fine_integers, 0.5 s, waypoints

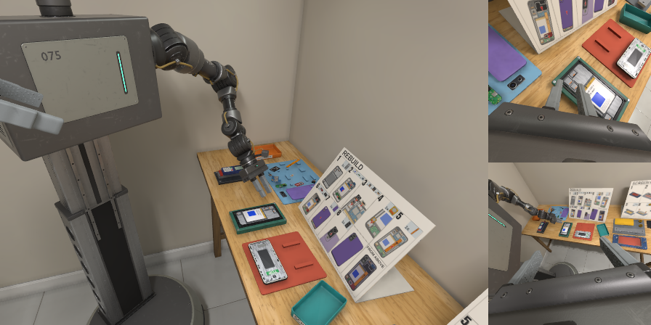R 368 -168 590, 10 81 -57, 99 -14 -3, 110. L 330 458 82, 68 -4 -74, -3 -100 2, 27. Base. Camera 805 -266 719, -54 67 -51, 77 64 2
36809,-16776,59024,-17824,-15177,-8992,11000,33008,45757,8200,28989,-349,11315,2700,0,0,0

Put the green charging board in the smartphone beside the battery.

36844,-16772,59009,-17829,-15180,-8990,11000,31445,55225,8127,30030,9151,11263,2700,1,0,-4
